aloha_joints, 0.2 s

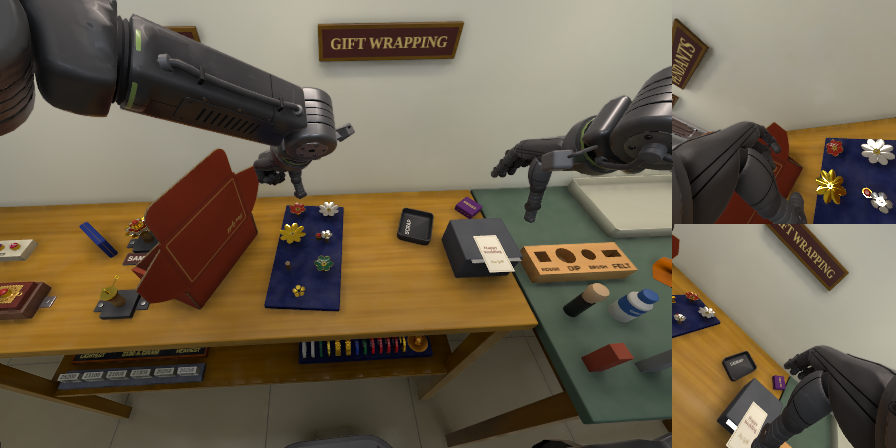R joints 144 84 -130 132 -104 72 -131, 435 -313 257, 0 0 -100, 100 0 0, 81, tips 13 -10 103, 18 89 104, 3 90 105, -11 90 102, -24 88 86. L joints 123 5 -131 93 90 -72 121, 555 47 190, 0 0 -100, -77 -64 0, 35, tips 13 -6 94, 13 -71 94, 5 -36 62, -8 -33 56, -18 -33 50. Torso joints 748. Base. Camera 131 -9 565, 65 -6 -76, -9 -100 0
[2.148, 0.086, -2.283, 1.624, 1.568, -1.258, 2.106, 0.44, 0.013, -0.006, 0.094, 0.013, -0.071, 0.094, 0.005, -0.036, 0.062, -0.008, -0.033, 0.056, -0.018, -0.033, 0.050, 2.519, 1.470, -2.264, 2.297, -1.817, 1.259, -2.286, 1.00, 0.013, -0.010, 0.103, 0.018, 0.089, 0.104, 0.003, 0.090, 0.105, -0.011, 0.090, 0.102, -0.024, 0.088, 0.086, 0.748, 0.000, 0.000, 0.000]

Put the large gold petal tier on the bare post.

[2.018, 0.012, -2.349, 1.528, 1.555, -1.258, 2.260, 0.38, 0.013, -0.009, 0.096, 0.013, -0.069, 0.094, 0.005, -0.036, 0.061, -0.008, -0.033, 0.055, -0.017, -0.032, 0.049, 2.518, 1.470, -2.265, 2.297, -1.817, 1.259, -2.286, 1.00, 0.013, -0.010, 0.103, 0.018, 0.089, 0.104, 0.003, 0.090, 0.105, -0.011, 0.090, 0.102, -0.024, 0.088, 0.086, 0.748, 0.000, 0.000, 0.000]
